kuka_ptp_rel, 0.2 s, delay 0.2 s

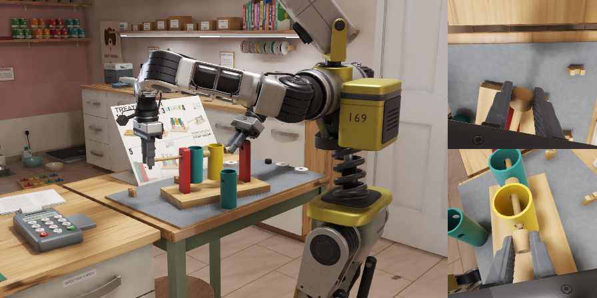R joints 89 51 -104 127 -115 35 21, 397 -36 1014, 30 64 -71, 91 -42 0, 20. L joints 108 36 -120 83 -73 74 -74, 514 219 1012, 0 0 -100, 91 -42 0, 27. Torso joints 475. Base. Camera -492 1272 1390, 56 -80 -23, -82 -57 -1

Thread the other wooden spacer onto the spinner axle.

R: PTP_REL {A1 -0.31, A2 -1.05, A3 0.38, A4 -0.47, A5 -0.59, A6 0.33, A7 0.86}
R: GRIP(14.9)
L: PTP_REL {A1 0.11, A2 -0.14, A3 0.08, A4 0.36, A5 -0.02, A6 0.02, A7 0.48}
L: GRIP(0.0)
